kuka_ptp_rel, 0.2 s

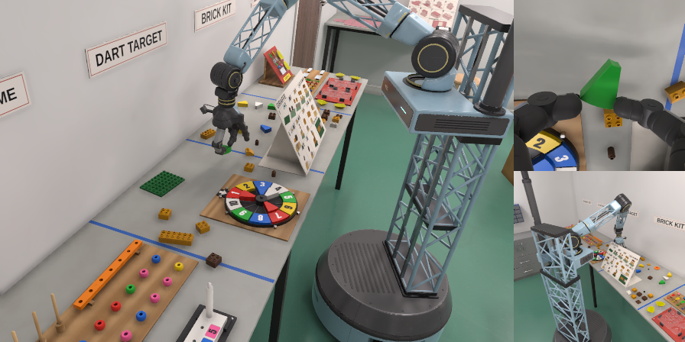R joints 28 63 43 98 120 -47 -19, 738 23 79, -3 -3 -100, -42 -90 4, 31, tips 0 -30 158, 30 105 171, 0 24 160, -30 105 171. Torso joints 632. Base. Camera 674 1365 826, -3 -85 -53, -100 0 6

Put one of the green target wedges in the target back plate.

PTP_REL {A1 -2.05, A2 -0.31, A3 1.81, A4 4.12, A5 -3.87, A6 0.26, A7 -6.69}
GRIP(16.3)
